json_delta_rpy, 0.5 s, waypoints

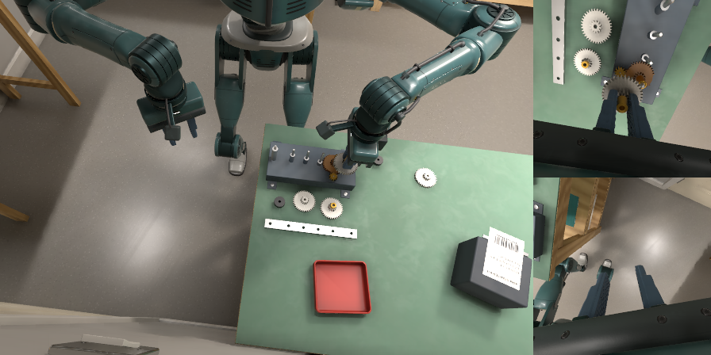R 460 -172 161, 1 0 -100, 48 -88 1, 37. L 478 197 123, 0 0 -100, -100 7 0, 15. Base. Camera 815 -4 735, -42 3 -91, -4 100 5

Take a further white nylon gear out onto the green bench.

{"right": {"position": {"x": 0.1, "y": 0.5, "z": 0.1}}, "left": {"position": {"x": 47.4, "y": 70.7, "z": -65.5}, "rotation": {"roll": 0.1, "pitch": 0.0, "yaw": 0.0}, "grip": 0.09}, "base": {"forward": -0.1, "left": 0.0, "turn_left": 0.0}}
